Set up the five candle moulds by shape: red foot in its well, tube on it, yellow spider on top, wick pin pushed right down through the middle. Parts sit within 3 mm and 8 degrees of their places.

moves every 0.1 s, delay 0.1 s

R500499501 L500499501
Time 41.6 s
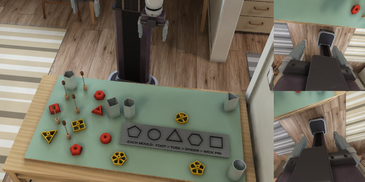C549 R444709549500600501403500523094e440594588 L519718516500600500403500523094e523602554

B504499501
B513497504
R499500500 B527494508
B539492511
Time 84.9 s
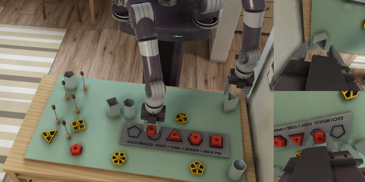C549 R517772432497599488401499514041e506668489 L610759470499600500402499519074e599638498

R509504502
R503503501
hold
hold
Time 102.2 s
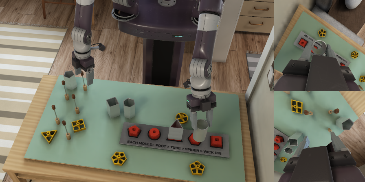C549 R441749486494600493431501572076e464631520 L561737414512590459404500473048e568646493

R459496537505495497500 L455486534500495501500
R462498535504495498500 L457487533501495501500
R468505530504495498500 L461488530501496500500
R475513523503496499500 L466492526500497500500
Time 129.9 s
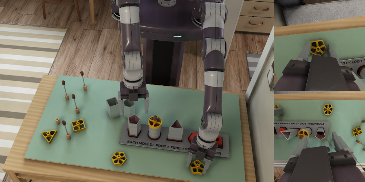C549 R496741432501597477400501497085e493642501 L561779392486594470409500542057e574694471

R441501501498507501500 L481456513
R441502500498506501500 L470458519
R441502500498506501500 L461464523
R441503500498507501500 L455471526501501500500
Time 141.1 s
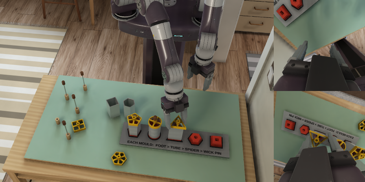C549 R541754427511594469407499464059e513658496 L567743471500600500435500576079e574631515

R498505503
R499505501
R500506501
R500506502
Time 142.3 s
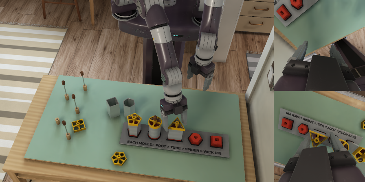C549 R540759428512595470407500464081e513660495 L567743471500600500435500576079e574631515

hold
hold
R499497502
R499492501
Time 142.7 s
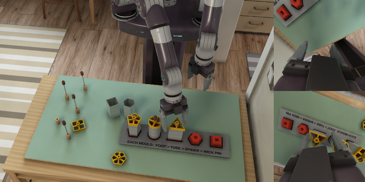C549 R540759428512595469407500464081e514660495 L567743471500600500435500576079e574631515

R499485501
R498475501
R495467501500501500460 L499499501
R480467501500504500460 L494498501
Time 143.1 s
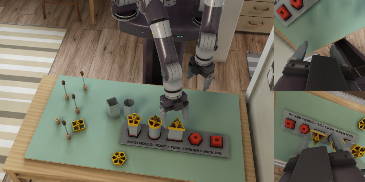C549 R540751428512594469407500464078e513656497 L567743471500600500435500576079e574631515

R464474501501507500476 L487497500500500500494
R451484502502509501500 L475498498
R444491501502511501500 L463502495
R442497501502512501500e474489498 L453506494e488506494
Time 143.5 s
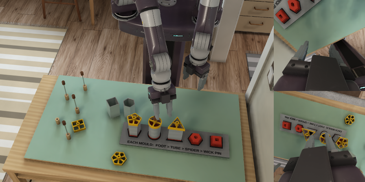C549 R524742428508595470403500474039e506647500 L560742470500600500435500576073e572631515

R442500501502511500500 L448508493e474515490
R442501501501511500500 L446509494e471516487
R442503502501512501500 L446510494
R442503502502512501500 L446510493
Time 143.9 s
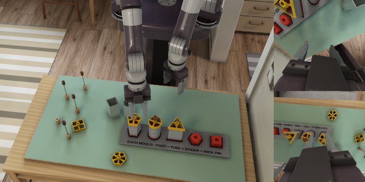C549 R500742428503595471400501490039e494644500 L538746467501600500435500576073e561637510

R442503502502511501500 L446511493
R443502501502511501500 L447512493500500501500
R442502501502512501500 L447513493
R443503501501512500500 L450513494
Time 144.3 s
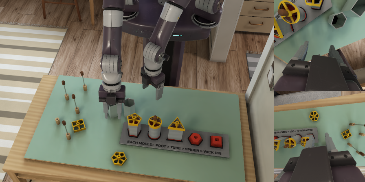C549 R476743428498596473400500507039e483644499 L515751464501600500435500576073e548645505

R443504502501511500500 L453512494
R444503502501511501500 L462511495
R444503501502511501500 L471510497
R447504501502511500500 L482508498
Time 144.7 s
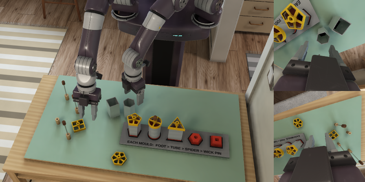C549 R451745429495597476403500523039e471648498 L497757461501600500435500576073e536656502

R451504501501510500500 L490506498
R460504502500509501500 L497503500
R468504502500507501500
R480504501501504501500
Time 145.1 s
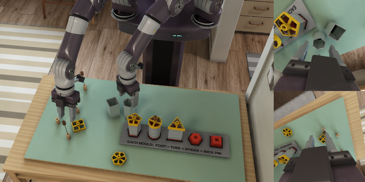C549 R432747429492597478407500536039e461654497 L493759461500600500435500576073e533661501

R489504501500502500500
hold
R500500501
R502499501500500501500
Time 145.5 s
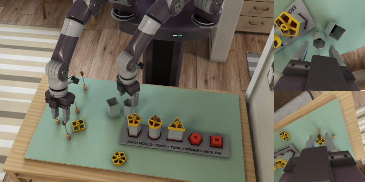C549 R427749429492597479408501539039e457658497 L493759461500600500435500576073e533661501

L501499501
hold
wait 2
R502498500 L502499501
R503498500
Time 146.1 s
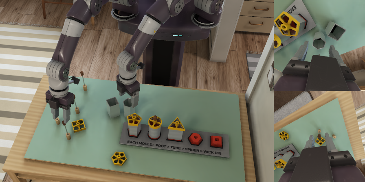C549 R427749429491597479408500539039e457658497 L493759461500600500435500576073e533661501

hold
L502499501
hold
hold
L501503500500501500500
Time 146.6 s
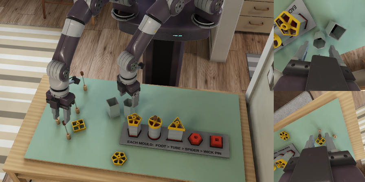C549 R428749429491597479408500539039e458658496 L494759461500600500435500576073e533660501

L502508500500502500500
L502515501
L501520501
L501517501
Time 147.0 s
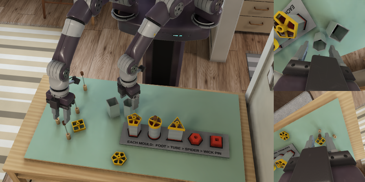C549 R428749429491597479408500539039e458658496 L494763461500600500436500577073e533663501

L501511501500500500460
L501505501500500500460
L501501501500500501460
L501501501500500501490
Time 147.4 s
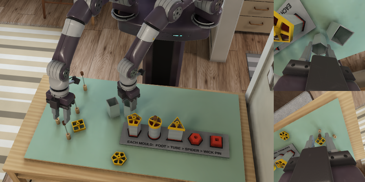C549 R428749429491597479408500539039e458658496 L494768461500600500436500577048e531667500

L501501501500500500490
L501501501500500500490
L501500501
L502495501
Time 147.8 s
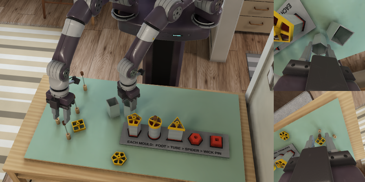C549 R428749429491597479408500539039e458658496 L494768461501600500436500577048e531667500

L503488501
L512478500
L523471501500499500500
L536469500500497500500
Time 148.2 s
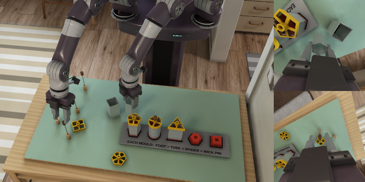C549 R428749429491597479408500539039e458658496 L495764460500600500436500577048e533663500

L546470498500497500500
L551472496500496499500
L552474494500496499500
L551475490500496499500
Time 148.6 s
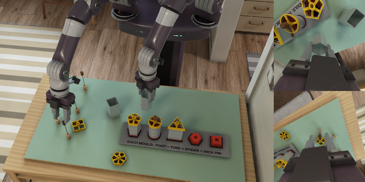C549 R428749429491597479408500539039e458658496 L515750459499600500432500574048e545649502

L550476486501496499500
L549476481501496499500
L547476477500496499500
L545476472499496499500
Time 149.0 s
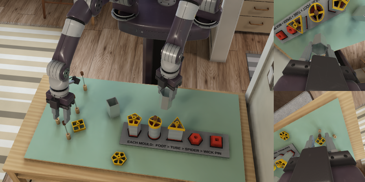C549 R428749429491597479408500539039e458658496 L535741452499600501428499570048e557641502

L542478468499496499500
L539482464500496499500
L538490460500496500500
L534506461500496500500
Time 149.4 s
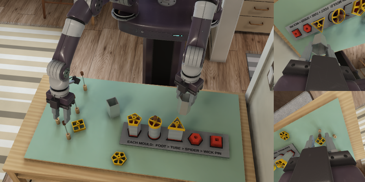C549 R428749429491597479408500539039e458658496 L552733438500600501424499565048e566640498

L529522465499496499500
L520535474
L513541483
L507538493499499500500
